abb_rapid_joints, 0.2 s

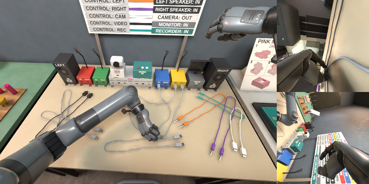R joints 30 126 -36 124 10 17 54, 554 -268 393, 73 -2 -69, 27 92 26, 11, tips 16 27 123, 25 65 124, 6 44 75, -13 41 66. L joints 31 22 -46 93 106 -91 -132, 351 -84 17, -18 -72 -67, 97 -1 -25, 6, tips 14 -31 123, 25 -62 125, 6 -44 75, -13 -40 67. Torso joints 630. Base. Head 0 50. Camera 127 0 600, 64 0 -77, 0 -100 0
T_ROB_R: MoveAbsJ [29.6,125.5,-35.7,123.8,10.1,17.4,53.7], vmax, fine, tool0;
T_ROB_R: g_MoveTo 10.6;
T_ROB_R: Set_thumb [16.5,27.3,123.3];
T_ROB_R: Set_index [25.1,64.7,124.4];
T_ROB_R: Set_middle [5.6,44.0,74.5];
T_ROB_R: Set_ring [-13.1,40.6,66.5];
T_ROB_L: MoveAbsJ [31.4,22.3,-46.5,93.2,105.6,-91.5,-132.0], vmax, fine, tool0;
T_ROB_L: g_MoveTo 5.6;
T_ROB_L: Set_thumb [14.3,-30.8,123.4];
T_ROB_L: Set_index [24.8,-62.0,125.3];
T_ROB_L: Set_middle [5.6,-43.7,74.8];
T_ROB_L: Set_ring [-13.1,-40.4,66.5];
Set_torso [630.1];
Set_base [0.0,0.0,0.0];
Set_head [0.0,50.1];

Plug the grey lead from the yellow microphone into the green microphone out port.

T_ROB_R: MoveAbsJ [29.3,125.5,-35.5,123.7,10.1,17.4,53.8], vmax, fine, tool0;
T_ROB_R: g_MoveTo 10.4;
T_ROB_R: Set_thumb [16.5,27.2,123.3];
T_ROB_R: Set_index [25.4,64.0,124.4];
T_ROB_R: Set_middle [5.6,44.0,74.6];
T_ROB_R: Set_ring [-13.2,40.6,66.6];
T_ROB_L: MoveAbsJ [31.5,22.1,-46.7,92.8,105.6,-91.6,-132.0], vmax, fine, tool0;
T_ROB_L: g_MoveTo 0.0;
T_ROB_L: Set_thumb [16.8,-35.8,123.5];
T_ROB_L: Set_index [24.3,-55.5,124.8];
T_ROB_L: Set_middle [5.6,-43.7,74.9];
T_ROB_L: Set_ring [-13.2,-39.7,66.4];
